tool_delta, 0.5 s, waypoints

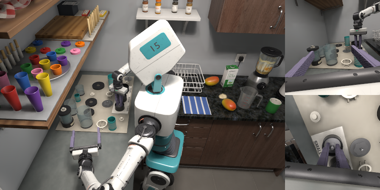R -162 1042 1144, -1 100 0, -88 -1 47, 20. L -313 917 770, -19 0 98, 98 0 19, 128. Base. Camera 1105, 1 64 77, 100 -1 0

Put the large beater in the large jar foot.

R499512475500500502500 L500500500 B500500500
